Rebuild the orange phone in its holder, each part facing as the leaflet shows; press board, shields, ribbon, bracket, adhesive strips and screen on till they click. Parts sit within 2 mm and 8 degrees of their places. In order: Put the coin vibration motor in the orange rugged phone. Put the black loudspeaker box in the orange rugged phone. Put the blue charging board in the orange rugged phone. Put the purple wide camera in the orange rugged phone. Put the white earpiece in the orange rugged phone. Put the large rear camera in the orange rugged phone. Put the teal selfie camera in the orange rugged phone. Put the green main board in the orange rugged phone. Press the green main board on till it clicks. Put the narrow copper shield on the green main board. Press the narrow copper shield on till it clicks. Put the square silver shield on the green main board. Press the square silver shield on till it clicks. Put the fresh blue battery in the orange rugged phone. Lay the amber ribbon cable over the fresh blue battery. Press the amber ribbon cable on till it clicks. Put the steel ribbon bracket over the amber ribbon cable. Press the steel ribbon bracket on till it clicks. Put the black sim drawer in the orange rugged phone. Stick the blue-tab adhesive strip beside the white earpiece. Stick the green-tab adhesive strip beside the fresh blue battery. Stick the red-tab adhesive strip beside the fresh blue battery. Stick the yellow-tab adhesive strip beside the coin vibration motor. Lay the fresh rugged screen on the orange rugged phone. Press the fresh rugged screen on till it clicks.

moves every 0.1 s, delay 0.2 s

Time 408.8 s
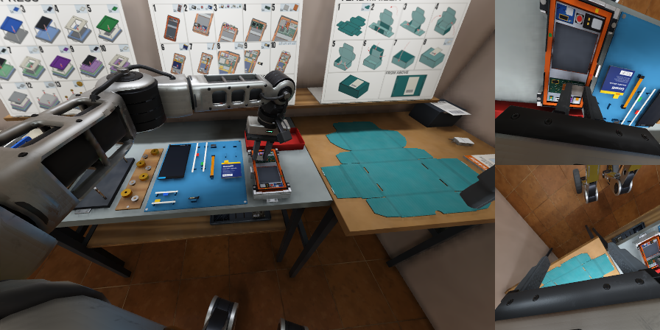C545 R579544275500600500403500525110e627515226 L509595350485599498402485491022e452534320 E515545

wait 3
L500498500
L500495500
L500496501501500496500
L500499501501500492476
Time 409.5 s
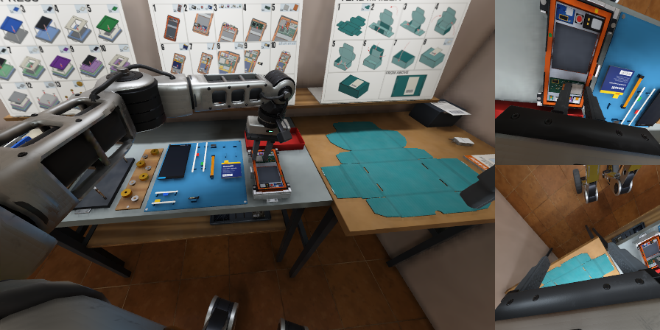C545 R579544275500600500403500525110e627515226 L509594350485599498402485491025e452534320 E515545

L499500502501500490500
L500500502501500491500
L500502501500500495500
L500504500
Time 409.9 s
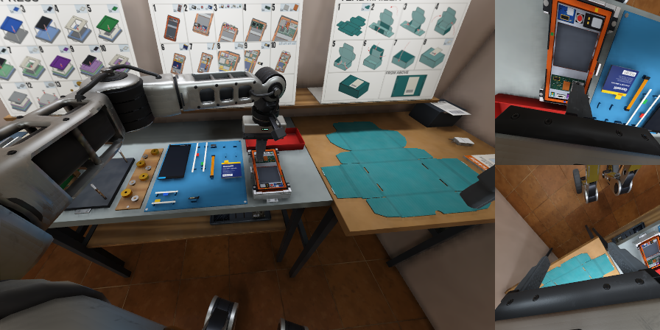C545 R579544275500600500403500525110e627515226 L509593351497600500400497491000e446534320 E515545

L500505500
L500505500
L500504500
L500503500
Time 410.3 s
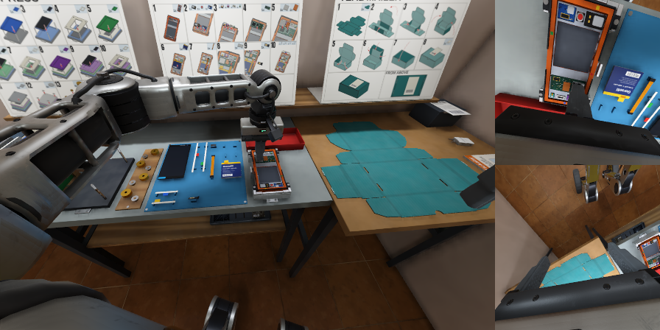C545 R579544275500600500403500525110e627515226 L509595351500600500400500491000e444536320 E515545

L500505500
L500507500
L500508500
hold
hold
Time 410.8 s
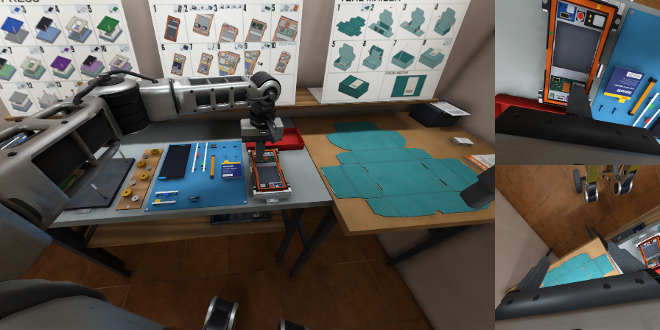C545 R579544275500600500403500525110e627515227 L509596351500600500400500491000e444536320 E515545

L500499500
L499492500500498500540
L493488498500488499540
L487489495500477500540
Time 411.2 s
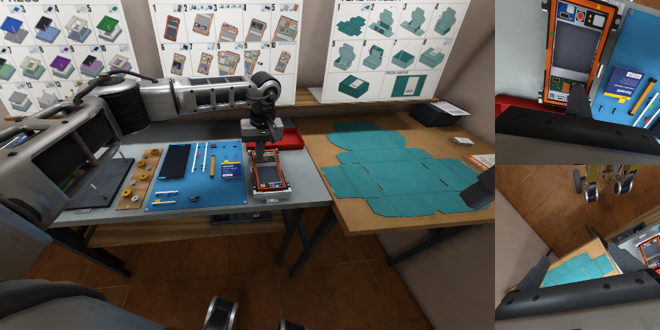C545 R579545274500600500403500525110e627515226 L509595351499600500400499490000e444536320 E515545

L485495494500470500536
L486499494500467500500
L487500494500465500500
L487500495500465500500e486496498
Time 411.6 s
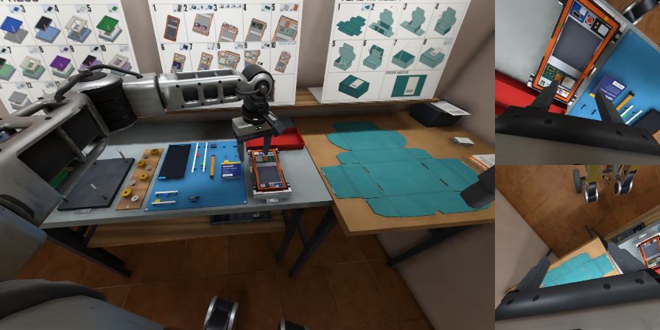C545 R579544275500600500403500525110e626515226 L503592349500600500411500455070e438534320 E515545

L487500495500465500500
L487500495499465500500
L487502495499465500500
L487504495500466500500
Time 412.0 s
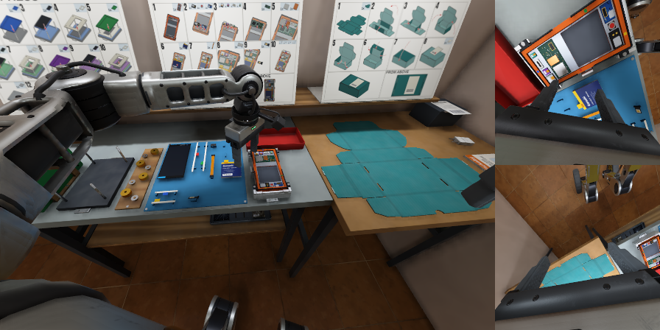C545 R579544275500600500403500525110e626515227 L497591346500600500446500416070e432533319 E515545

L489506495500469500500
L491508496500473500500
L494510498500481500500
L497510499500488500500
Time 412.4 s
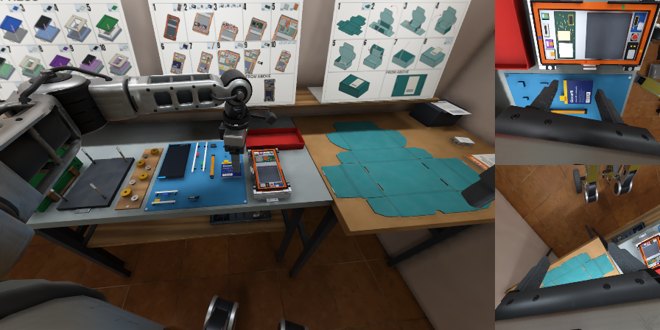C545 R579544275500600500403500525110e626515227 L492593344500600500493500400070e426534317 E515545

L499506499500494500500
hold
L500500500
hold
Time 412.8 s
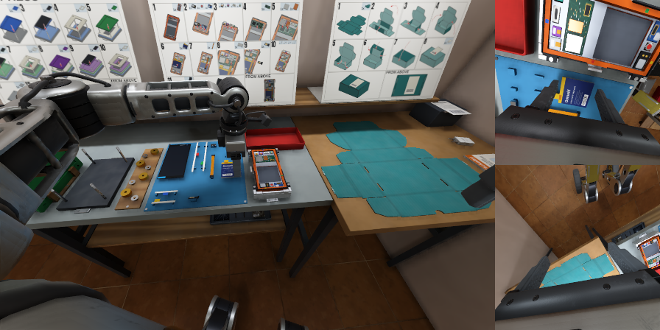C545 R579544275500600500403500525110e626515227 L491596344500600500509500400070e424536317 E515545

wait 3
L500504500
L500508501
L500509501
L500507500
L500504499
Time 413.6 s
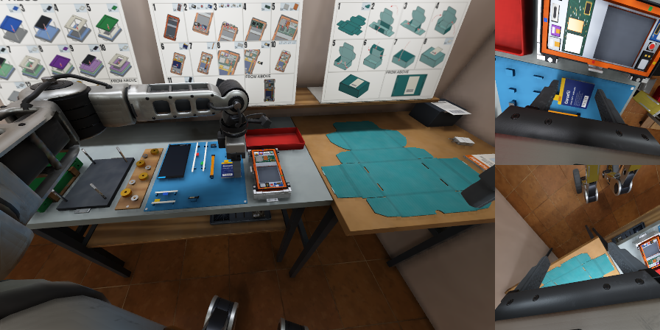C545 R579544275500600500403500525110e626515227 L491598344500600500509500400070e424537317 E515545

L500502500
hold
hold
hold
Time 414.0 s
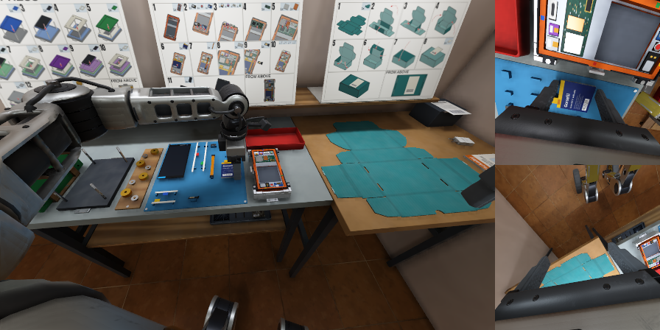C545 R579544275500600500403500525110e626515227 L491600344500600500509500400070e425538317 E515545

L500500500499499500495
hold
L500500500500500500495
hold
hold
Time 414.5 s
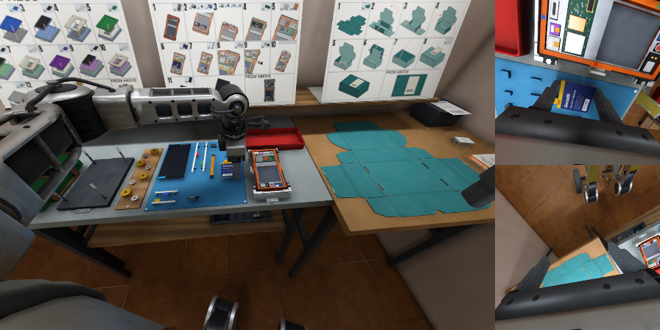C545 R579544275500600500403500525110e626515227 L491600344500600499510499400065e425538317 E515545

hold
L500500500500500500495
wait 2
L502488499
L508476497
L523474493
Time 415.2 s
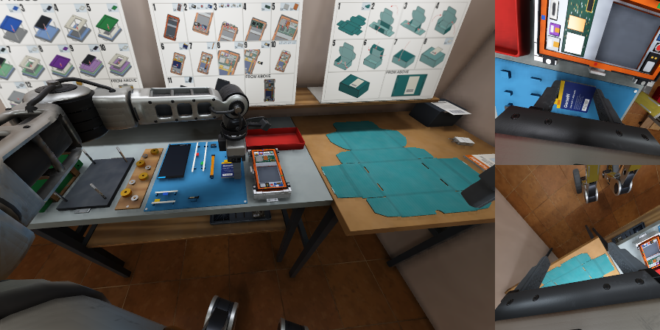C545 R579544275500600500403500525110e626515227 L491600344500600499510499400063e425538317 E515545

L537480490
L544489488499500500500
L545496487
L540502488
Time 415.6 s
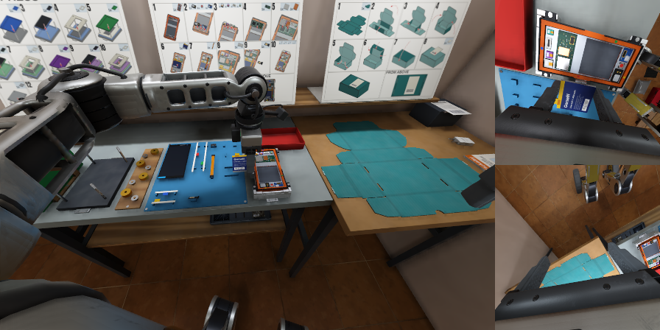C545 R579544275500600500403500525110e626515227 L503590341500600499510499400063e432534319 E515545

L532505490
L518510495
L506512499
L500508500
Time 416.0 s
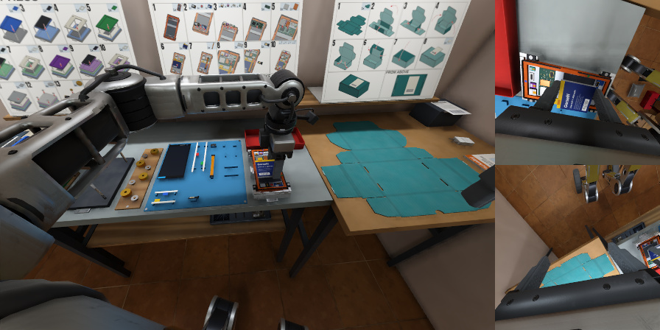C545 R579544275500600500403500525110e626515227 L519591336500600498509498400063e448534320 E515545

hold
hold
L500500500
hold
hold
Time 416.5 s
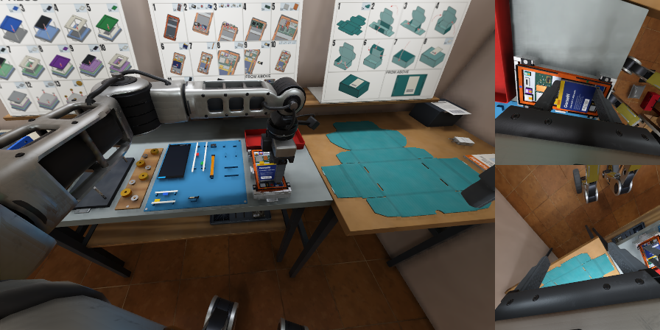C545 R579544275500600500403500525110e626515227 L519594336500600498510498400063e449536320 E515545

hold
L500502500500500501500
L500503500
L500504500
L500503500
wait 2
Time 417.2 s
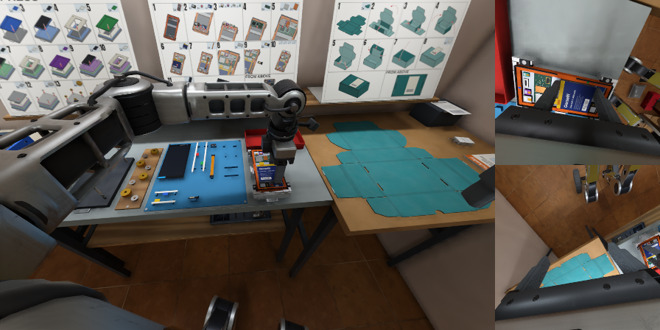C545 R579544275500600500403500525110e626515227 L519595336499600498510498400063e450537320 E515545

hold
L500500500500500500510
L500500500500500500503
L500500500500500500495
hold
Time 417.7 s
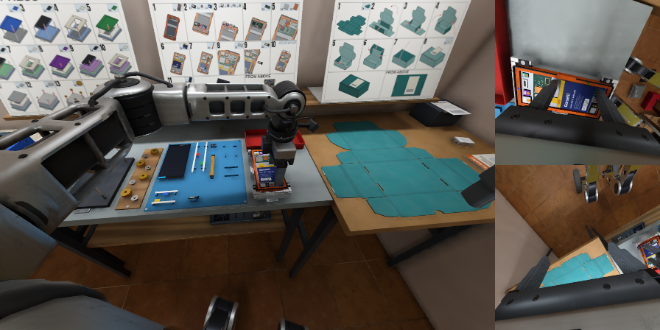C545 R579544275500600500403500525110e626515227 L519596336499600498510499400073e450537320 E515545

hold
hold
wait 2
L491492503500506500495
L481485505500513500500
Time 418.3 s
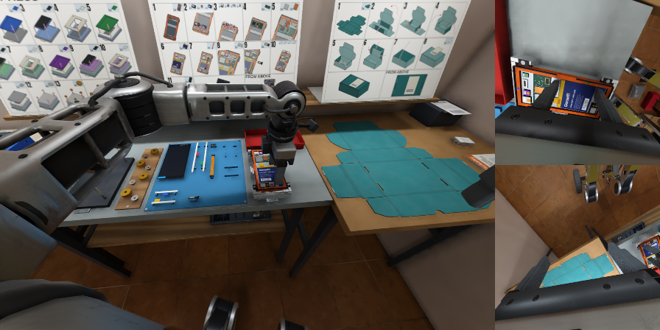C545 R579544275500600500403500525110e626515227 L519596336499600498510499400068e450537320 E515545

L473488507500522500495
L467496509500530500500
L466500509500533500495
L467500509500534500500
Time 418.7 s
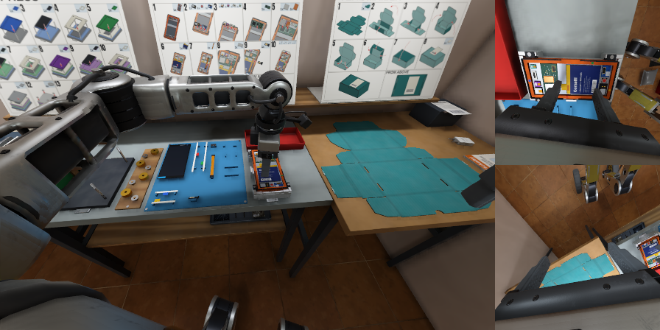C545 R579544275500600500403500525110e626515227 L510591338499600499484499401059e443535320 E515545

L468500509500535500495
L468500508500535500500
L468500508500534500495e474495493
L468500509500534500500
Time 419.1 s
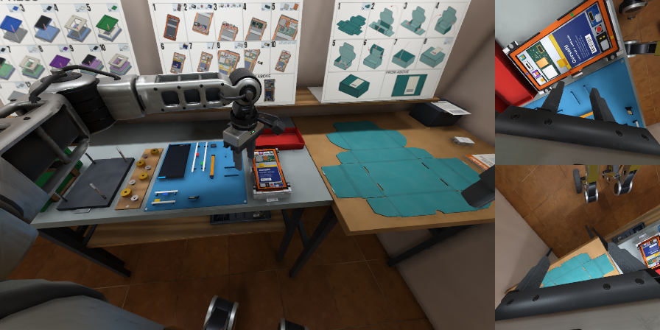C545 R579544275500600500403500525110e626515227 L495591342499600500436499423049e429534318 E515545

L468500509500534500495
L467501509500533500500
L467504509500528500495
L471509508500521500500
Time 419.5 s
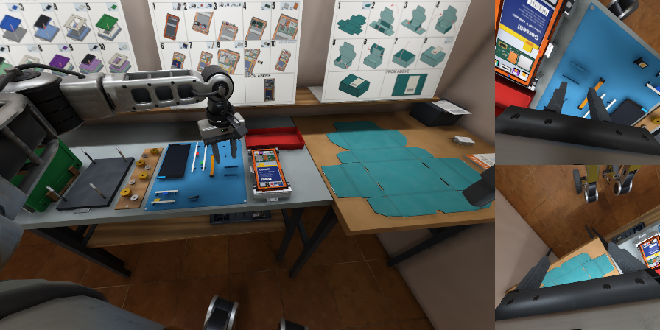C545 R579544275500600500403500525110e626515227 L481591346500600500406500465039e418533314 E515545

L482513504500511501495
L494515501500504501500
L500510500500501500495
L500503500
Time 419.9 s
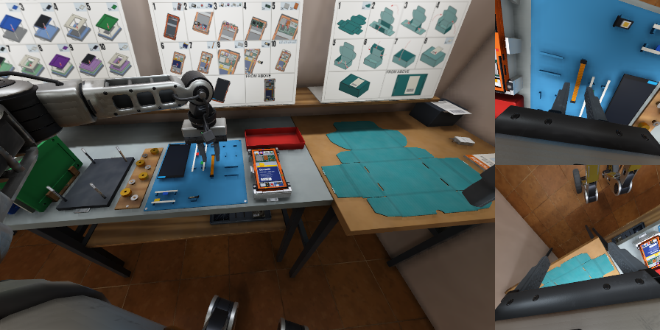C545 R579544275500600500403500525110e627515227 L471595348500600500400500490029e410534310 E515545

L500500500500500500495
hold
L500500500500500500496
hold
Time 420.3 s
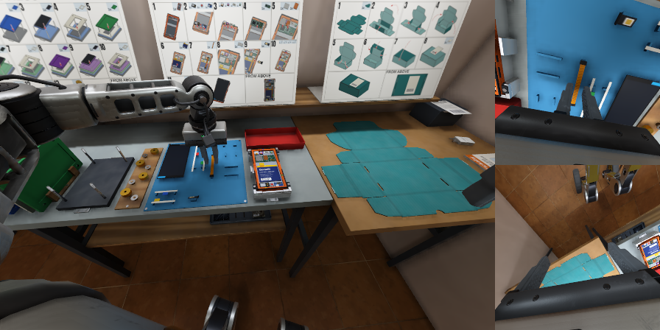C545 R579544275500600500403500525110e626515227 L471597348500600500400500491019e410535310 E515545

hold
hold
L500504500
L500507500
L500508500
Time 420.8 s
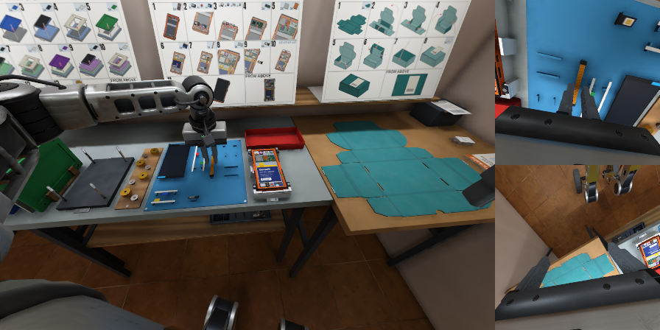C545 R579544275500600500403500525110e626515227 L471597348500600500400500491015e410535310 E515545

L500506501
L500504501
L500502500
hold
